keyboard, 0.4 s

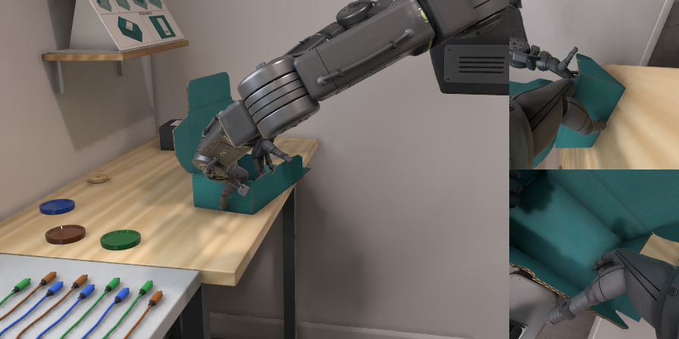R 45 406 1375, 53 79 -30, -68 61 40, 81, tips 41 -25 93, 18 75 105, 2 76 105, -12 83 99, -23 64 91. L -67 417 1215, -27 89 38, -54 18 -82, 25, tips 12 -20 105, 17 -58 106, 4 -58 105, -10 -59 103, -23 -61 92. Base. Camera 1221, -1 28 96, 100 3 0

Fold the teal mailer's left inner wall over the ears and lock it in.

R> index 0 -3 2 middle 0 -13 3 ring -1 1 -1 L> x1
